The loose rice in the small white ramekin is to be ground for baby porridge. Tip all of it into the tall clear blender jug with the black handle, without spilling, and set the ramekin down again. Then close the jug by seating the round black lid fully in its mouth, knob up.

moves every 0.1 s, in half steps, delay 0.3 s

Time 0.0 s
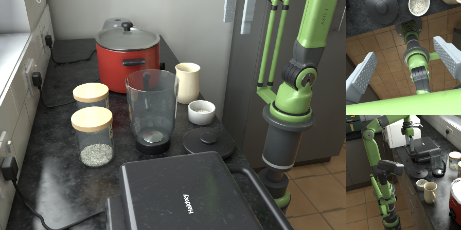C531 R542556456500600500476500597104

hold
R497506501501506503500
R495514503504518506500
R490526505509532511500
R485538508512546515500
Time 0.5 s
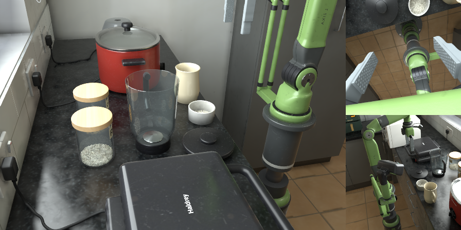C531 R542556456500600500477500597104

R482548511513552517500
R482552511513556519500
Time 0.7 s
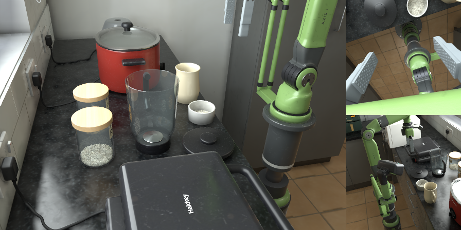C531 R541558456497600502484498599104

R481558513514556520500
R481562513514556520500
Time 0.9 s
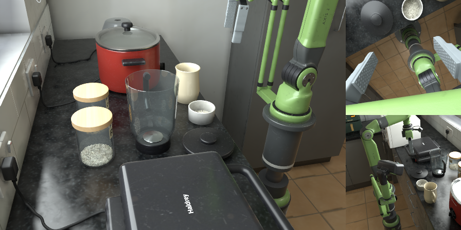C531 R540562457493599507501493600104

R478568514514556520500
R478572514513556519500
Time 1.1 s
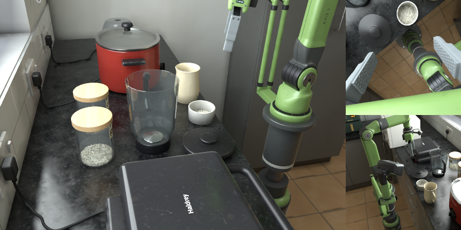C531 R538568458488598514521489597104

R480576516513556519500
R480580516514558520500
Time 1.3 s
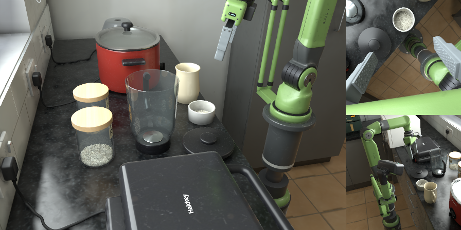C531 R536574459485597522540486591104

R478586516514558520500
R477590513513556519500
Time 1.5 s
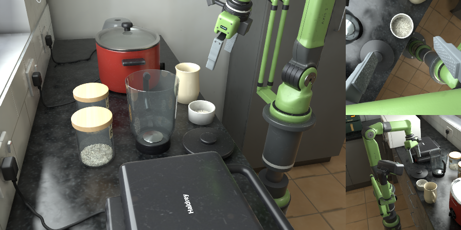C531 R534580460484595527553485583104

R478594514513556519500
R478596514514556520500
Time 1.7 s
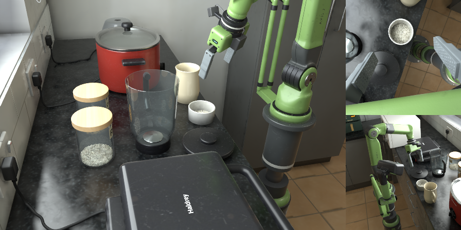C531 R532588462484592535569485570104

R482592515514556520500
R486584516513554519500
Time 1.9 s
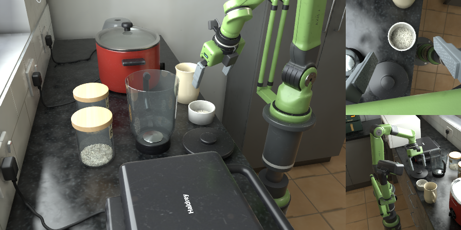C531 R529599464487589544585488551104

R490564516509544516500
R496540513507530511500
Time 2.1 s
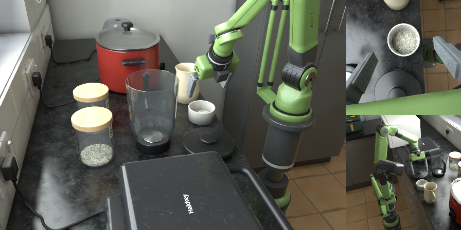C531 R527609465490585551594491533104

R499518508504516508500
hold
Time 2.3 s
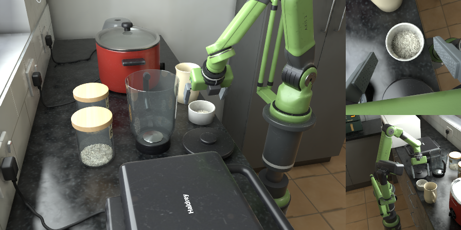C531 R526617467495582556599496515104

R500500500500502500500
hold
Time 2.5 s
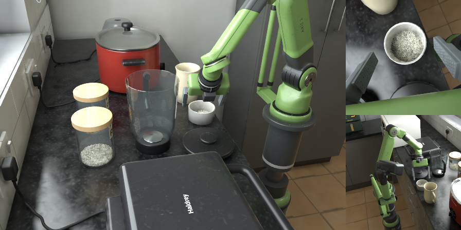C531 R525621468497581559600499506104

hold
R502520511
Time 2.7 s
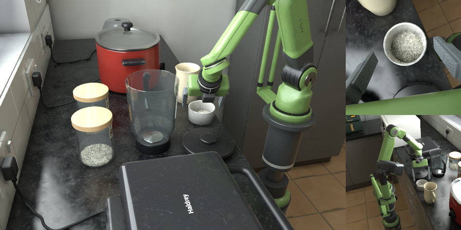C531 R525621469497581559600500504104

R502540524
R502552530
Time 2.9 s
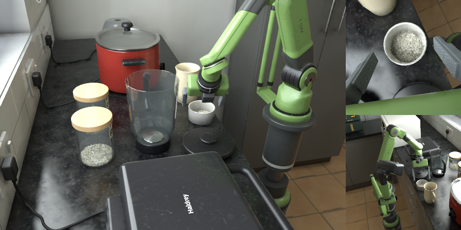C531 R525621468498581559600500504104

R501550528
R501538522
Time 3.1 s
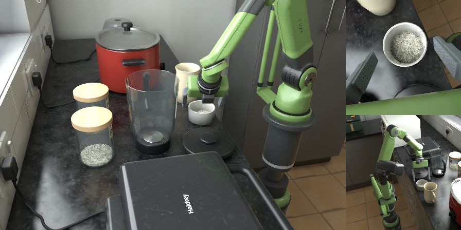C531 R526623470498581559600500504104

R500524513
R500512506
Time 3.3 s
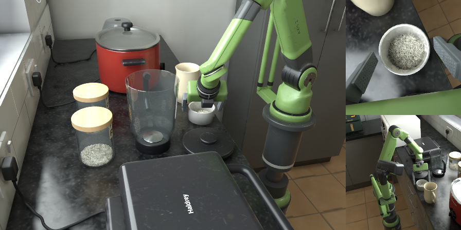C531 R526629473498581559600500504104

hold
hold
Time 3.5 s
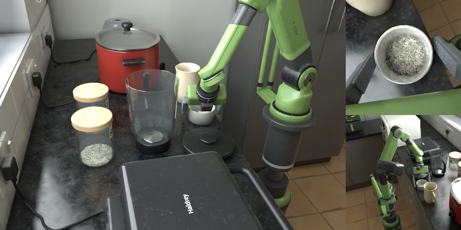C531 R526632475498581559600500504104

hold
R500498500499500502460
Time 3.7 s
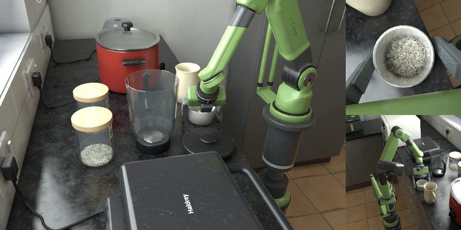C531 R526633475498581559600500504104

R500500500500500500460
R500500500500500500460
R498500499500500500460
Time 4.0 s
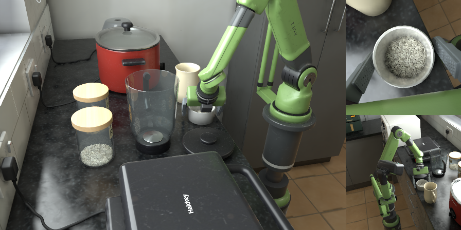C531 R526633475498581559600500504104

R500500500500500500460
R500500500500500500490
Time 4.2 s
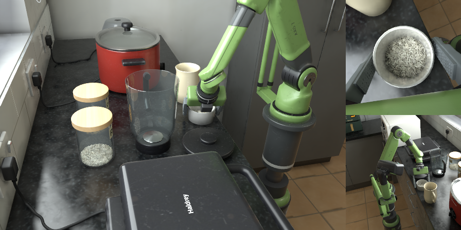C531 R526633475498581559600500504092

R499492497500498500490
R497478495500494500490
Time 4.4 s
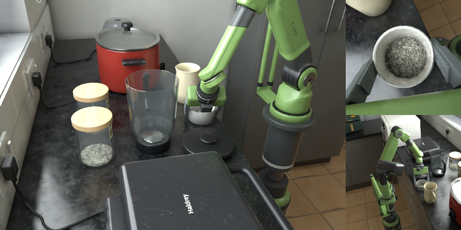C531 R526633475498581559600500504087

R494452487500486500500
R491424476500478500500
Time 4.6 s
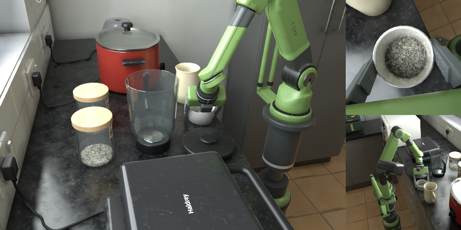C531 R526633475498581559600500504087

R488406462500474500500
R488398454500474500500
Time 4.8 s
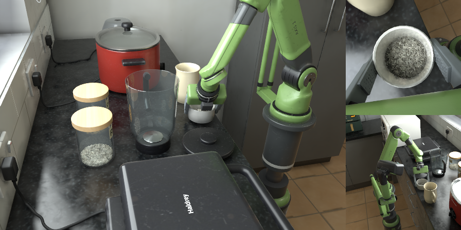C531 R525630475496581559600500507087

R491400453500476500500
R491398453502476501500
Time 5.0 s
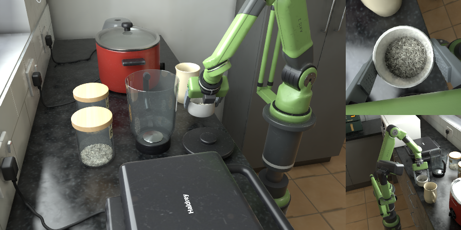C531 R524622472491581558599500515086

R492400455502478501500
R491400457500478500500
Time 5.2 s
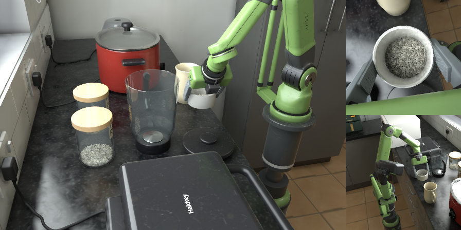C531 R523612467486581557597500524086

R486402453496480499500
R479406449492482497500
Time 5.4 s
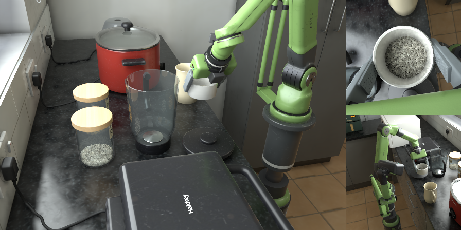C531 R523604463482581556595500530086

R468420438485484495500
R452438429475490494500
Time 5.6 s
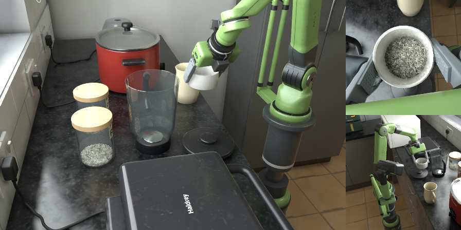C531 R522592458477581554592500539086

R442460423468494489500
R435478419464496488500
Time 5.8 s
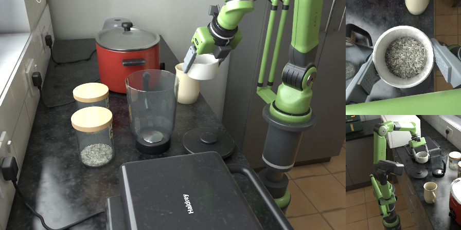C531 R519582452475583549590500544086

R434492421463498490500
R435500423463500490500
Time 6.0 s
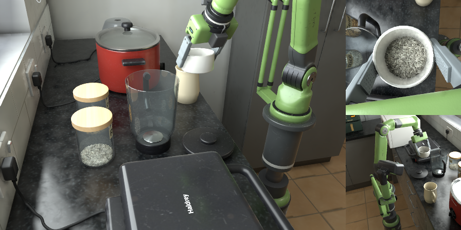C531 R514577445477588540588502547087

R440504427465500490500
R443506430465498490500
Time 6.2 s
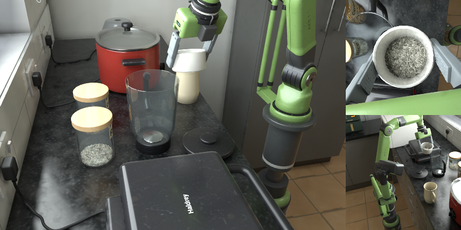C531 R508575437481594529588504548087

R454504442469498492500
R467502461479498495500
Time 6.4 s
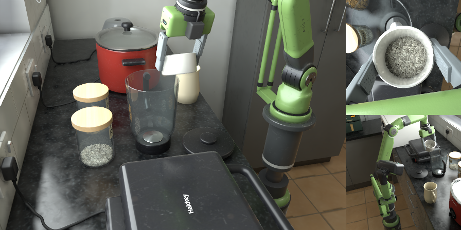C531 R503575431483597520588506547087

R480502478489500496500
R492502491494500498500
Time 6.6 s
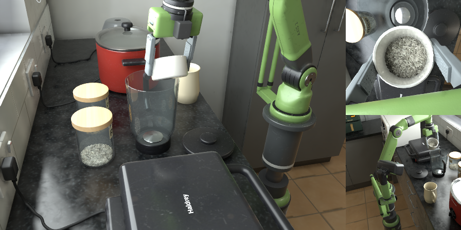C531 R497575422488599505588508547087

hold
R500498500
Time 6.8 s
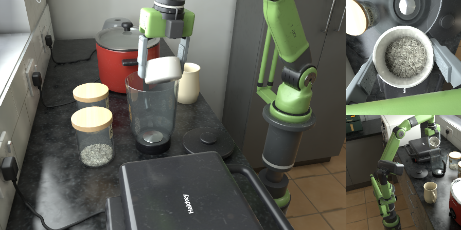C531 R494576419490599499588510547087

hold
hold
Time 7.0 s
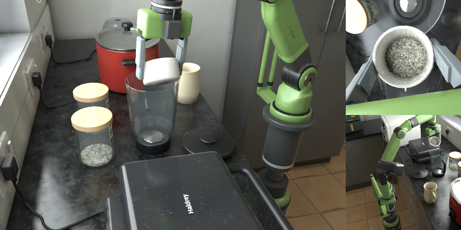C531 R493576418490599497588510547087

R500500500
R500500500498500499500
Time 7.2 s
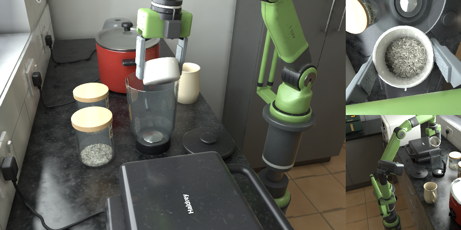C531 R493576418490599497588510547087

R500498500489500496500
R499494502477500492500
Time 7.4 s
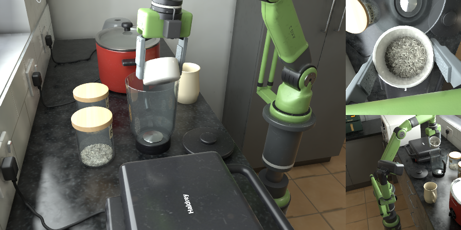C531 R493576418490599497588510547087

R498492506468500489500
R498494506464500488500
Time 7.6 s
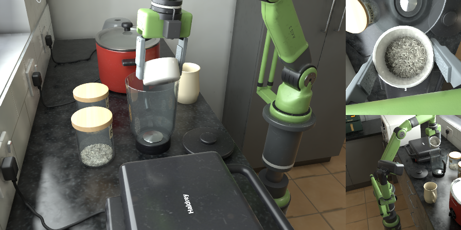C531 R493576418491599496588510547086

R498496506462500487500
R500496506463500485500
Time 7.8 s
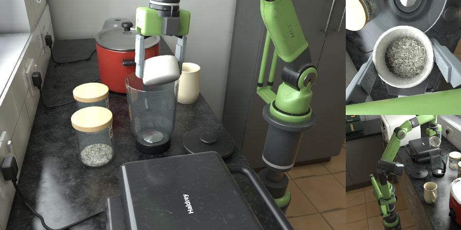C531 R493575418494599487588512546087

R499496508463500485500
R497496509462502487500
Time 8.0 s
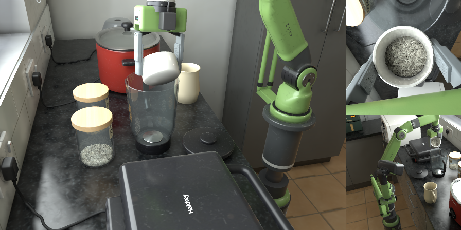C531 R493575419498597474589513544087

R497498509460502487500
R497498509460500487500
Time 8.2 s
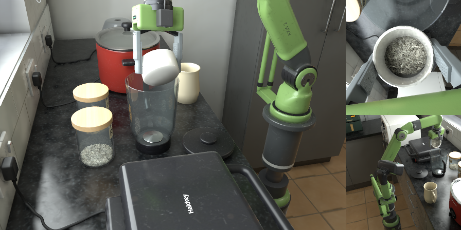C531 R493574420503592462589514542087

R497500509462500487500
R497502509462500487500
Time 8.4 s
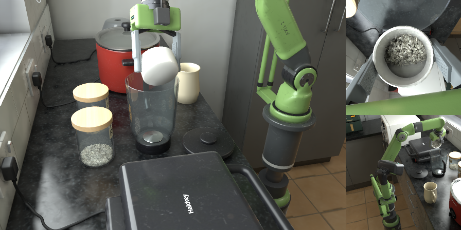C531 R493574421507586450590516540087

R496500511463500485500
R496500513463500485500
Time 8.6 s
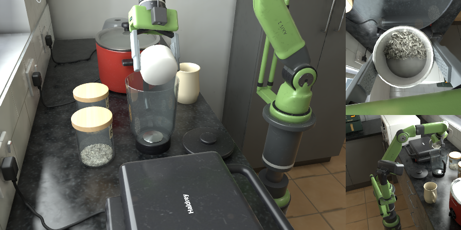C531 R492574421510580441591517538087

R496498513460500487500
R496496513460500487500
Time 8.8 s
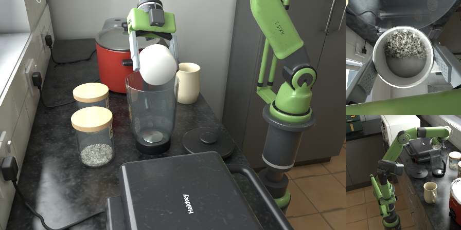C531 R492574423514569429592518535087

R495494515462500487500
R494494517463500485500
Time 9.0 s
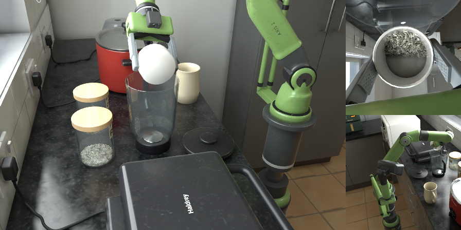C531 R491574424517558420593517533087

R494492517460500487500
R494492517460500487500
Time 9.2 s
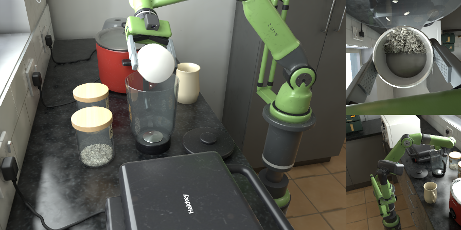C531 R491574425519549415593518531087

R494490517462500487500
R494488517464500488500
